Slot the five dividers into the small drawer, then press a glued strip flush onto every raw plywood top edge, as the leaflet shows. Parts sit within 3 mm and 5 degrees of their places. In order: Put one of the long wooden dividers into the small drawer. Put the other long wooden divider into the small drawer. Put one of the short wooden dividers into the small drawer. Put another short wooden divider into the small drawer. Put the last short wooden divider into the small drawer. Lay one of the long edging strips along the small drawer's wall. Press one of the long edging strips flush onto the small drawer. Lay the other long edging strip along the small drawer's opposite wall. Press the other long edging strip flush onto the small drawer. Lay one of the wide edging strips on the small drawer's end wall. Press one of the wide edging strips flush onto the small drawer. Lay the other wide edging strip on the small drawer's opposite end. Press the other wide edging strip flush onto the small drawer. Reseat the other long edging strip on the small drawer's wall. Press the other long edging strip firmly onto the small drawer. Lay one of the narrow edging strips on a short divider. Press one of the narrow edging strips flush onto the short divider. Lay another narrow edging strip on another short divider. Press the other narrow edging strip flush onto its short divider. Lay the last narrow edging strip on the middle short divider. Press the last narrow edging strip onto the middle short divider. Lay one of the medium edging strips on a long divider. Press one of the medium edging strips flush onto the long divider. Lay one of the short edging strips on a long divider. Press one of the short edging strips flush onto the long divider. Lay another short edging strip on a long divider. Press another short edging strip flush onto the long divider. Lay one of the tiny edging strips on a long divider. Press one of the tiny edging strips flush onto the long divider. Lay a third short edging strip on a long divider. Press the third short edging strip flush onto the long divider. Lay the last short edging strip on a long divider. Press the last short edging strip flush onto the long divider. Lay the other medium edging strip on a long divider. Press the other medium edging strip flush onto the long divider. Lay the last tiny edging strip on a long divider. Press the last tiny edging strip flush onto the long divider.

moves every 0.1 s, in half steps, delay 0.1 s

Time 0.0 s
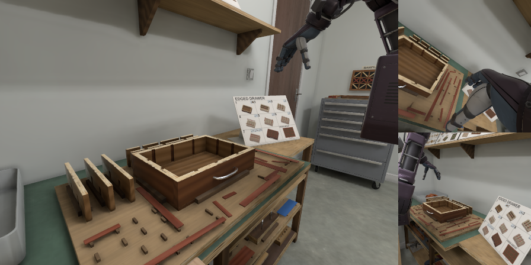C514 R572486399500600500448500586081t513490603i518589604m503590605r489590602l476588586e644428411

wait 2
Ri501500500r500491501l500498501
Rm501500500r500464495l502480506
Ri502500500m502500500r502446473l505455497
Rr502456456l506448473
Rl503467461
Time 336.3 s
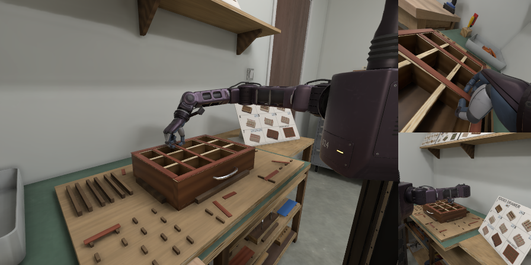C514 R479558415511599487426500432009t514524590i515553591m506537558r492534553l482533547e554509453

Rt500499501m500500503r500500502
Rl500500501
Ri500501500l500500501
R500488497t500499500m500500501r500500501l500500501
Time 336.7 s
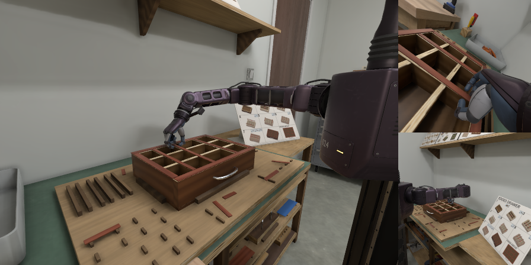C514 R479558415511599487426500432012t515523590i514557591m506537561r492534554l482533549e554509453

R500476497
R500470497
R503472498l501500501
R502482499
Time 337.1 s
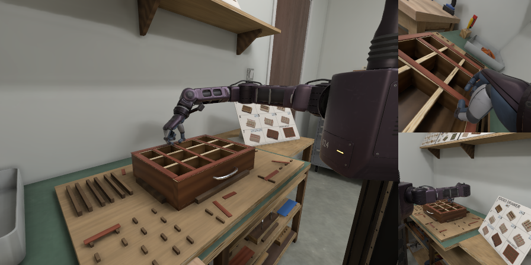C514 R479554415511599487426500432012t515522590i514557591m506537562r492534555l482533549e554507453

R502492499
hold
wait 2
R516498484t499495501i499505500
R530498466
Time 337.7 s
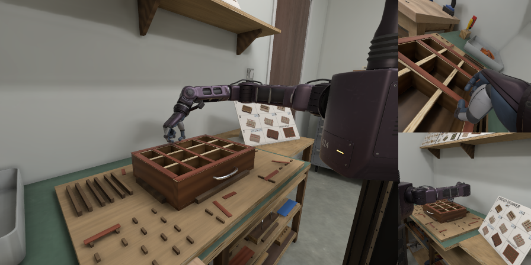C514 R479552415511599487426500432012t515522590i514557591m506537562r492534555l482533550e555506454

R552498446
R567500428e530484518
R581500413e529482516
R587498409e523480511
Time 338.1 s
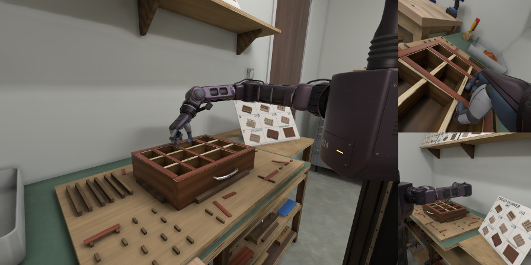C514 R488552405511599488426500432019t514517591i514562591m506537562r492534555l482533550e559505456

R584498411499498498500
R577500418
R554510442
R532520465
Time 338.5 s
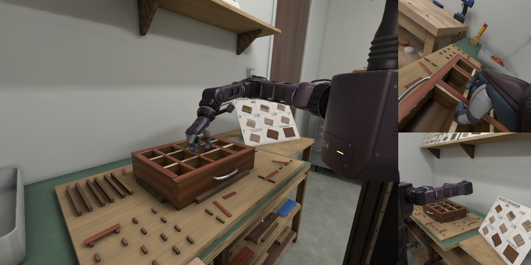C514 R504552388511599487427500432020t514517591i514562591m506537562r492534555l482533550e561501458

R514526485
R505526494t501505500i501495500
hold
R499506498i501495500
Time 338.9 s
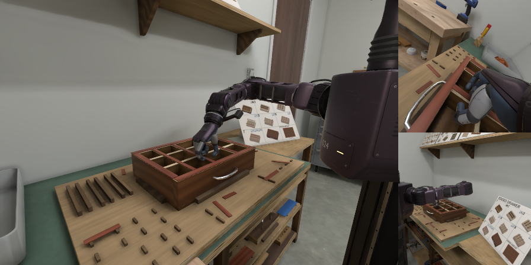C514 R509557384512598487427500432018t514518591i514561591m506537562r492534555l482533550e561503457

Ri500495500
Ri500495500
Rt500501499i500495500
Rt500503499i501495500
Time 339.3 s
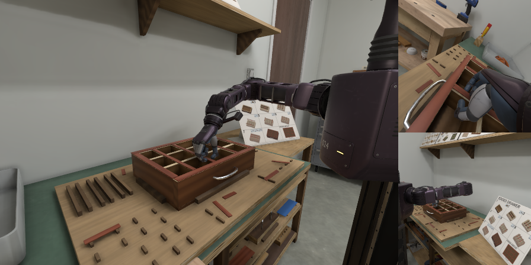C514 R508558384512598487427500432010t515523591i515554592m506537562r492534555l482533550e560503457

Rt500504500i501495500
Rt500504500i501495500
Rt500503500i499500500
Rt500503500i500501500
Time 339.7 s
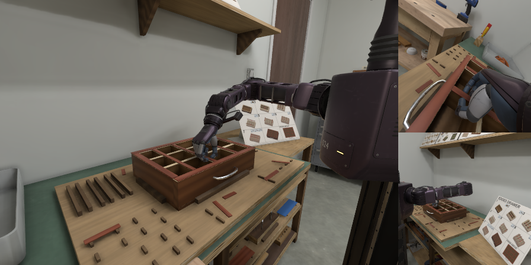C514 R508558384512598487427500432005t515526591i515550592m506537562r492534555l482533550e560503457

Rt500498500i500499499
Rt500501499i501494498l500500499
Rt500504497i501491496m500500497r500500498l500500498
Rt501507497i502491496m500500498
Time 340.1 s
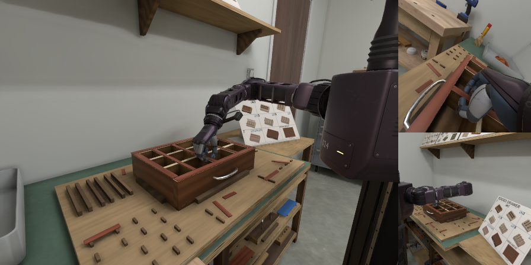C514 R508558384512598487427500432004t515527590i515550592m506537562r492534555l482533550e560503457

Rt500503498i501496497l500500499
Rt500498501i500503499m500500501r500500501l500500501
Rt499494502i498508500m499500502
Rt499493502i498509500
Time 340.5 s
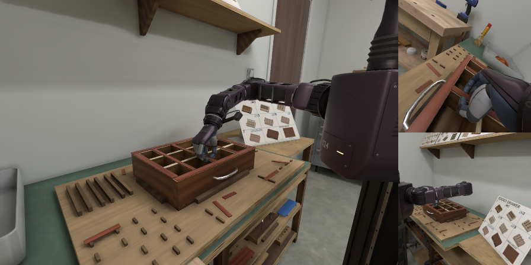C514 R508558384512598487427500432003t515528589i516549591m506537560r492533554l482533548e560503457

Rt500495500r500500501l500500501
Ri500502500m500500501
hold
R500496497
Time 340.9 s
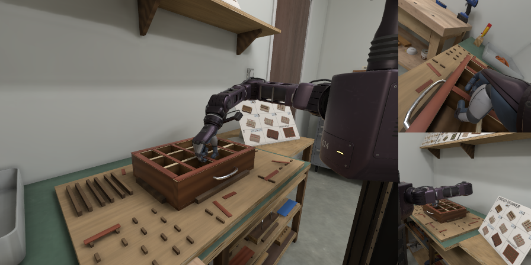C514 R508558384512598487427500432013t514521590i514558592m505537562r492533555l482533550e560503457

R500488497
R502476499
R502472499
R502474499
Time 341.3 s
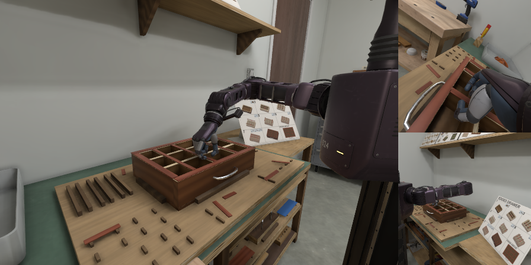C514 R508554384512598487427500432013t515521590i514557592m505537562r492533555l482533550e561502457

R500484497
hold
hold
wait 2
R488500511i500501500
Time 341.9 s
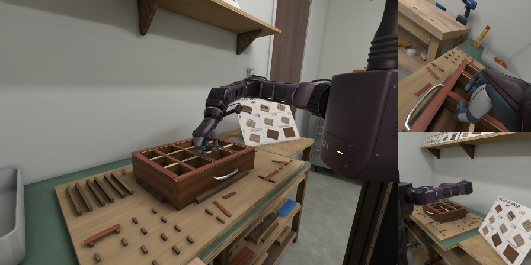C514 R508552384512598487427500432013t515521590i514557592m505537562r492533555l482533550e561501457

R474500526500502500500
R453500548e505502504
R442500563500502500500
R434500569
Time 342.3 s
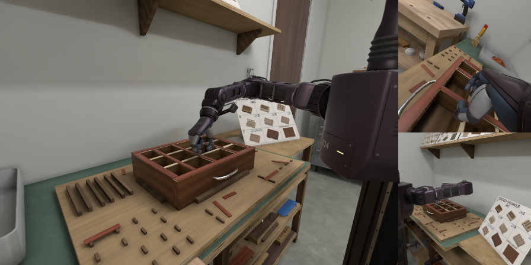C514 R503552389512598487426500432014t515521590i514558592m505537562r492533555l482533550e561502458

R436502565501502502500
R455510547
R476520525
R491526509
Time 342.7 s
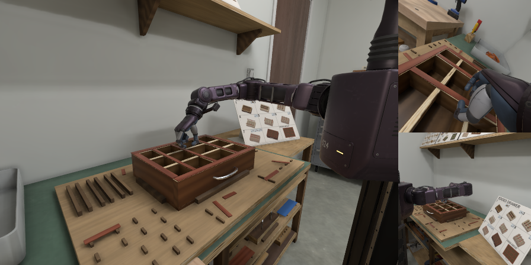C514 R491553402511598487426500433014t515521590i514558592m505537562r492533555l482533550e560505457

R498524501
R502516499
hold
R500500497500502500500
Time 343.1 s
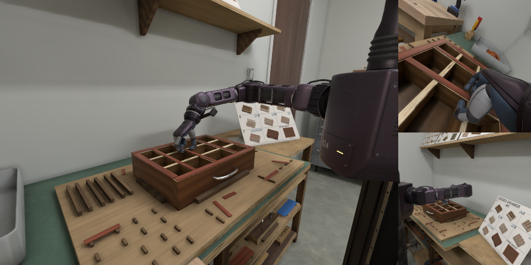C514 R490558403511599487426500433014t515521590i514558592m505537562r492533555l482533550e559506457

Rt500505500i500495500
hold
Ri500495500
Ri501495500
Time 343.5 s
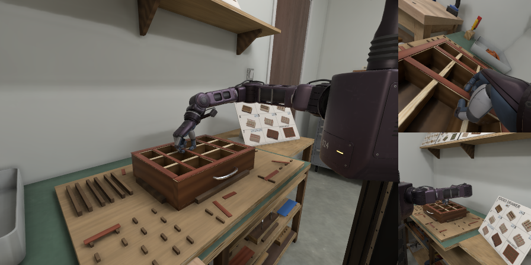C514 R490558403511598487425500434008t515525590i515555592m505537562r492533555l482533550e559507457

Ri501495500
Rt500501500i501495500
Rt500502500i500495500
Rt500503500i500500499
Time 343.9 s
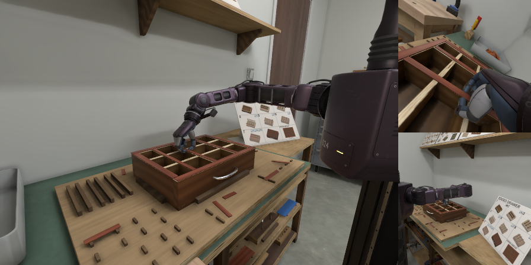C514 R490558403511598487425499434004t515527590i515550592m505537562r492533555l482533550e559506457

Rt500499500i500499499
Rt500501499i501495498m500500499
Rt500504497i501492496m500500497r500500498l500500498
Rt501508496i502490495l501500498
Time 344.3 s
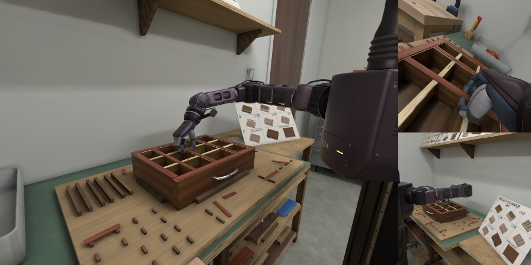C514 R490558403511598487425499434003t514527590i515549592m505537562r492533555l482533550e559506457

Rt501505498i501493497
Rt500501500i500498499m500500501r500500501l500500501
Rt500498501i500502500m500500502
Rt500496501i500504500
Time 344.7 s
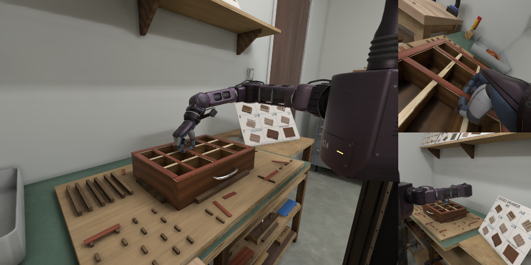C514 R490558403511598487425500434002t515528590i515549592m505537560r492533554l482533549e559506457

Rt500494501i500506500r500500501l500500501
Rt500494501i499508500m500500501
Rt500497500i499505500
hold
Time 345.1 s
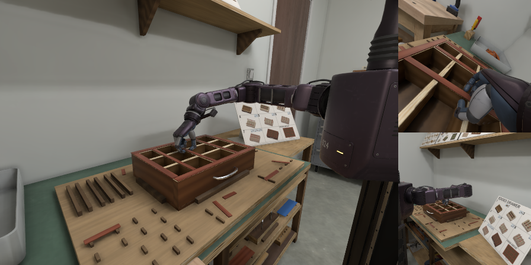C514 R490558403511598487425500434012t515522591i515556592m505537562r492533555l482533550e559507457

R500496497
R500486497
R502476499
R503470498
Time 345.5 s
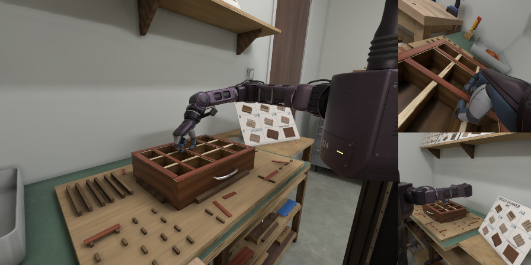C514 R490556403511598487425499434013t515521591i514557592m505537562r492533555l482533550e559506457

R503474498
R500482497
hold
hold
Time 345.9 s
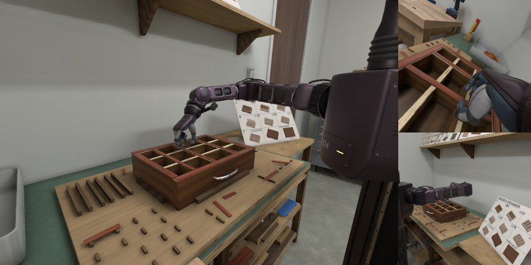C514 R490552403511598487425499434013t515521591i514557592m505537562r492533555l482533550e560505457

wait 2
R511500502
R523502505e521496512
R525506507e521498512
R520510503e516500508
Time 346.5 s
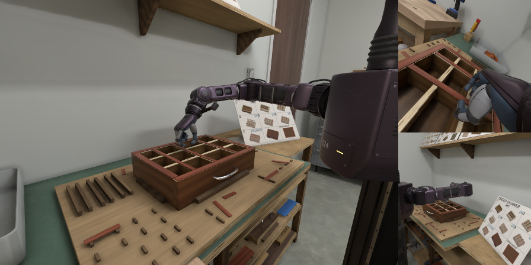C514 R492552404511598487425500434013t515521591i514557592m505537562r492533555l482533550e561504458

R511512502
R504512499
R502512499
R500514497
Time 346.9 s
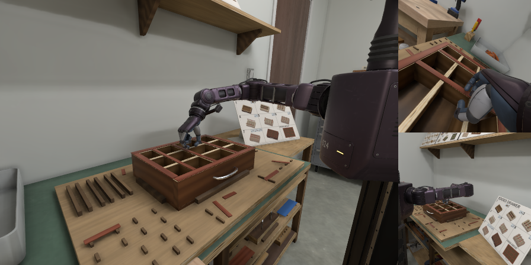C514 R495554405511598487425499434013t515521591i514557592m505537562r492533555l482533550e564505459

R500510497
R500508497
hold
hold
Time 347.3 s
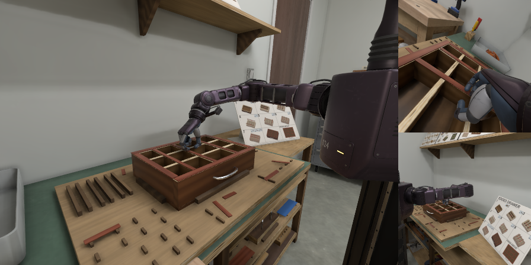C514 R494556405511599487425499434012t515521591i515556591m505537562r492533555l482533550e563505459

hold
R502486499i499502502
R502466499
R500438497
R502424496
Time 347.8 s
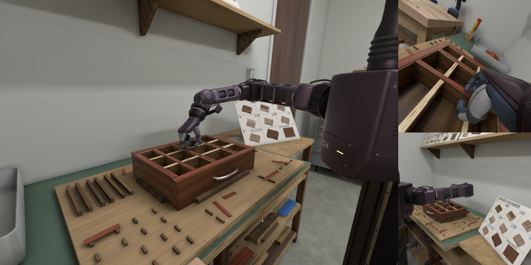C514 R494553405511598487425499434013t515522591i514558592m505537562r492533555l482533550e564505459

R500430497i500499499
R502450499
R502474499
hold
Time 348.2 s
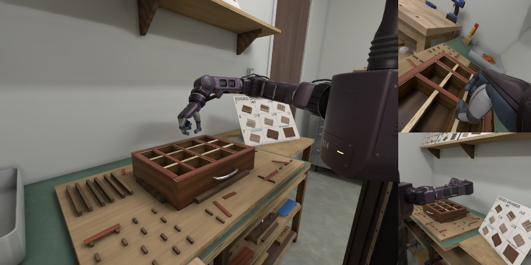C514 R495540405511599487425499434013t515521591i514557592m505537562r492533555l482533550e564500459

hold
R500500497
hold
B500501498
B501502490
B502505479
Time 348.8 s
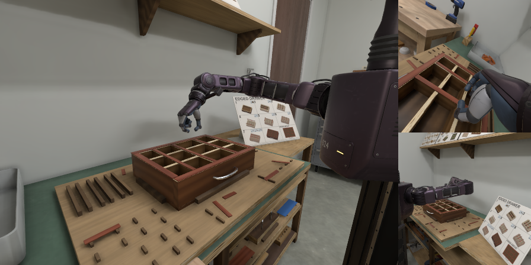C514 R495540405511598487425499434013t515521591i514557591m505537562r492533555l482533550e564500459

B502508467
B503511457
B504512448
B505514440
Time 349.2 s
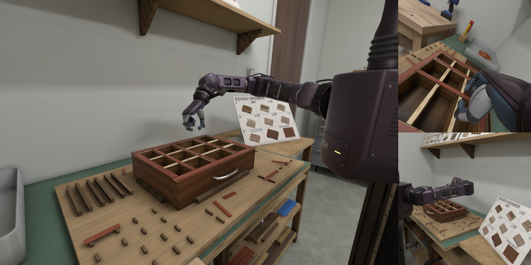C514 R499540412510598486420500440013t515521591i514557591m505537562r492533555l482533550e572500459

B505516431
B505518425
B506519420
B507519419
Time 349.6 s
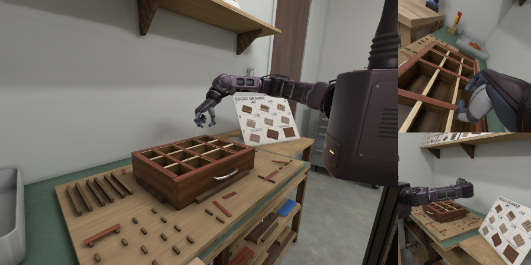C514 R512540428507598484409499459013t515521591i514557591m505537562r492533555l482533550e597500458

B507520417
B507520417
B506519420
B506518422
